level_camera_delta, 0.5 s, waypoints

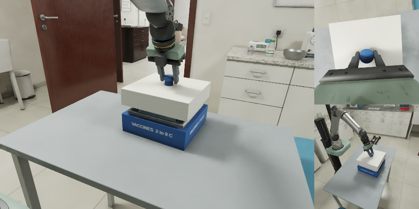R 48 205 690, 18 92 34, 87 0 -49, 41. Camera 1190, 1 40 91, 100 -3 0

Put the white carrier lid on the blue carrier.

R500532500500500500490
